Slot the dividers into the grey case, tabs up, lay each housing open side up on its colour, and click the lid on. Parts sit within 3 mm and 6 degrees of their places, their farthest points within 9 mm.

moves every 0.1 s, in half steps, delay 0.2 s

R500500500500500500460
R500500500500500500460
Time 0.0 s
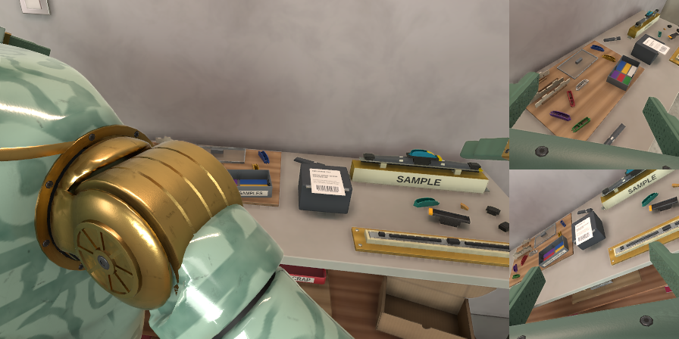C529 R581551346493544590593535490110e545583275 L397549440580541543545506411110e328591399

R500498500500500500460
R498498498500500500460
R498500498500500500460
R500500500500500500474
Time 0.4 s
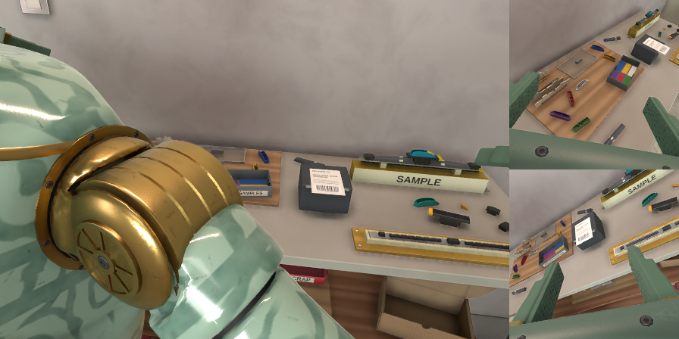C529 R581550346493544590593535490039e545583275 L397549440580541543545506411110e328591398

hold
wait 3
B500500501
B502503508
B506508521
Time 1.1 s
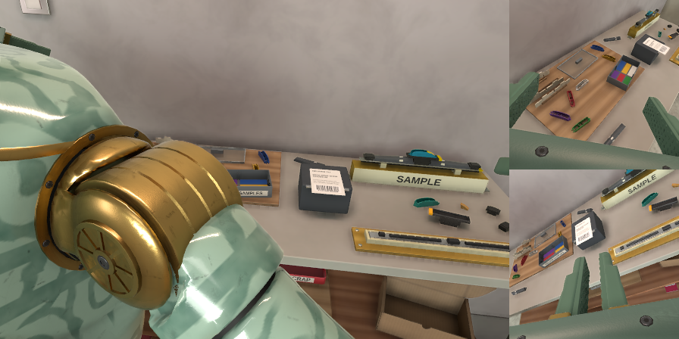C529 R581551346493544590593535490013e545583275 L397549440580541543545506411110e328591398

B509514535
L496502504 B512519547
B515523557
B517526565
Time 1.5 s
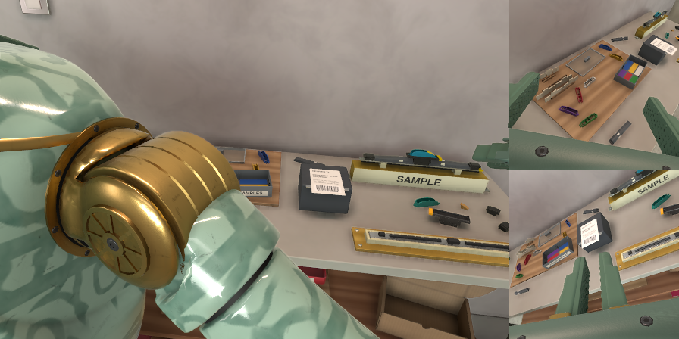C529 R576551363486544589593535497013e545583293 L386549443577541549552506415110e317591395

B518528571
B518530575
B518530575
B518529572
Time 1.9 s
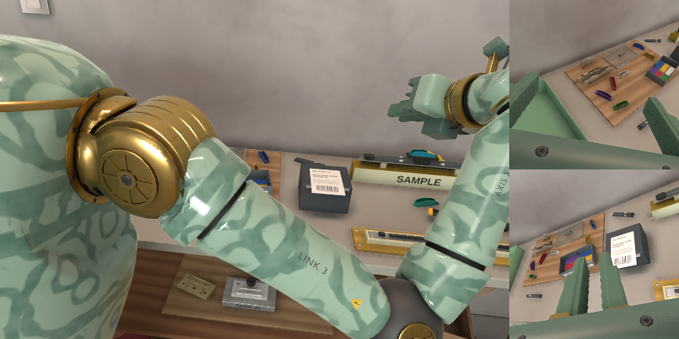C529 R556551405469544584592535516013e540583331 L353549445565541564568506427110e295591384

B517527567
B515524559
B512519550
B509514538
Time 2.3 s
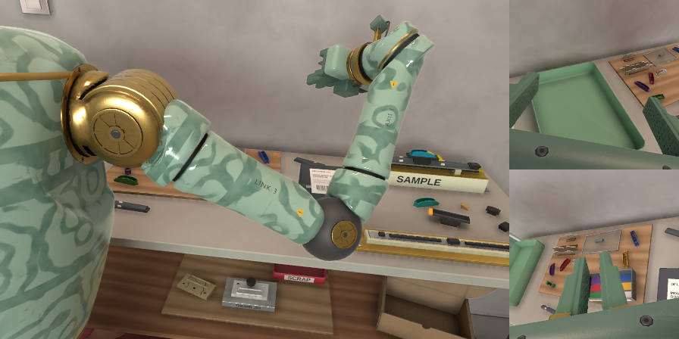C529 R526551443452544576587535535013e527583367 L320549440550541576582506443110e277591369

B506509524
B503505511
hold
hold
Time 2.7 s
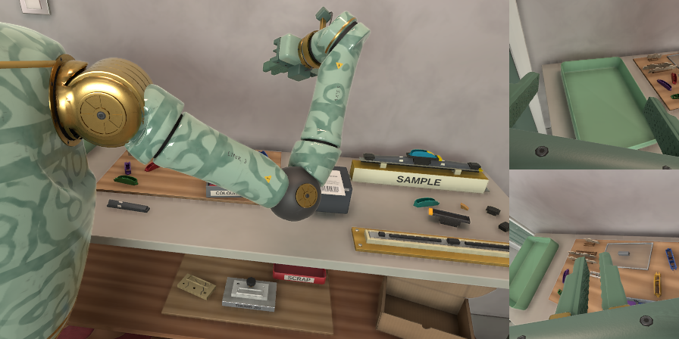C529 R510550459444544571583535543013e519583380 L304549435543541581587506451110e270591362

hold
hold
hold
hold
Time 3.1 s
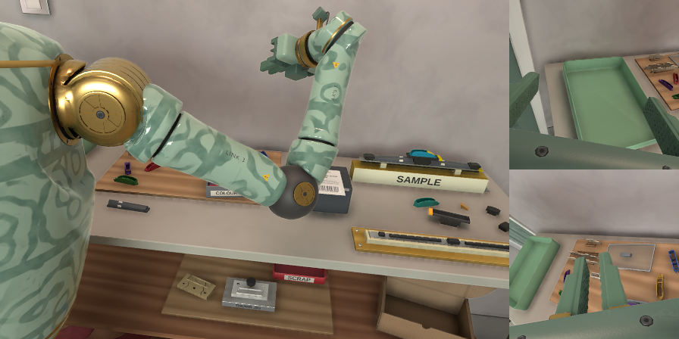C529 R509551459444544571583535543013e519583380 L304549435542541581587506451110e270591362

hold
R498500500
R496504504500498500500
R490510508498496502500
R484516514496494504500e494508514
R476522520496492504500e490510520
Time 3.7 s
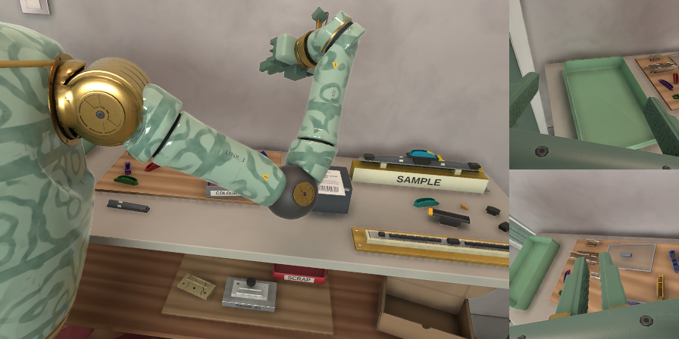C529 R509551459444544570582536544013e519584380 L304549435542541581587506451110e270591362

R470528526494488504500e488512524
R462532528494486506500e486512528
R452536532492484506500e484514532
R442538536492482504500e482514536
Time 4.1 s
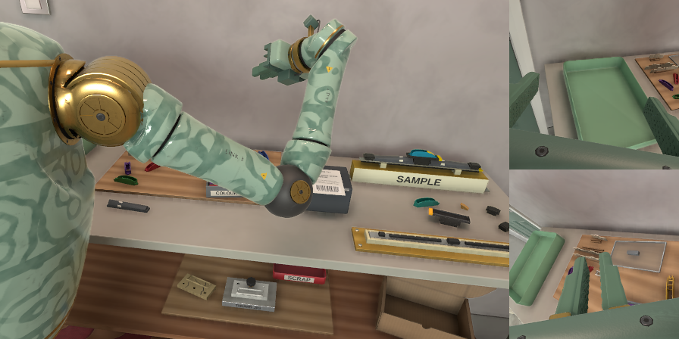C529 R503557464437545564578540548013e517586385 L304549435542541581587506451110e270591362

R430540538492480504500e478514542
R420540538492476504500e474512546
R410540538492472502500e472508550
R400540536492470500500e470506556
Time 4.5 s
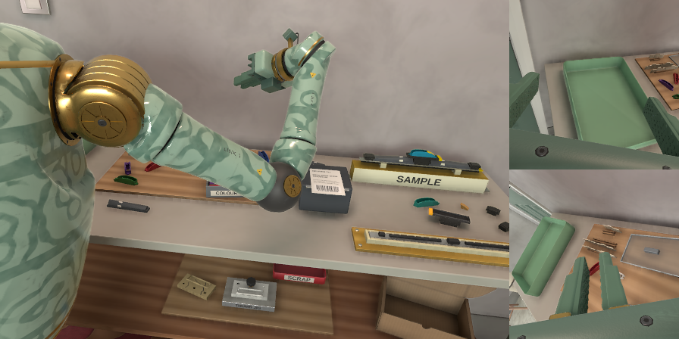C529 R490566472427546551569546556013e512589394 L304549435542541581587506451110e270591362

R390540532490470498500e466504558
R382538528492466494500e462500562
R376536522494464492500
R374534514494464490500
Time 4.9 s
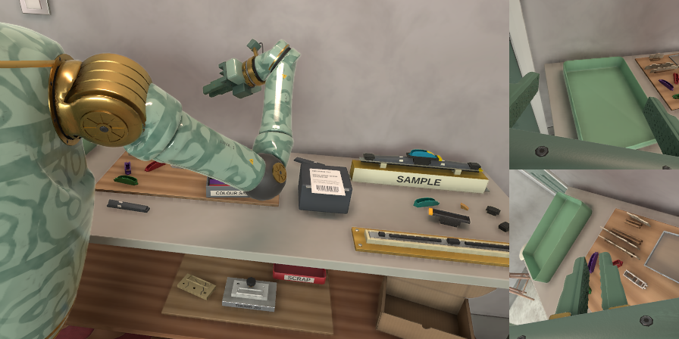C529 R467575480418550530555550567013e505589407 L304549435542541581587506451110e270591362

R374534508494462484500
R376534500496462480500
R382534492498462478500e456468562
R392536486500462474500e456462560
